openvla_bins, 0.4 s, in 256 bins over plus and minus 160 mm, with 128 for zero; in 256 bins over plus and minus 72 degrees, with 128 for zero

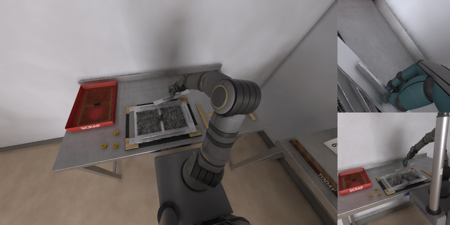R 24 -114 767, -2 58 81, -47 -72 51, 0, tips 13 35 104, 20 45 105, 5 45 105. Base. Head -12 54. Camera 629, 0 -58 -81

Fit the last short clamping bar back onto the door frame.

85 153 110 129 111 105 0 128 128 128 128 128 128 128 128 128 128 128 128 128 128
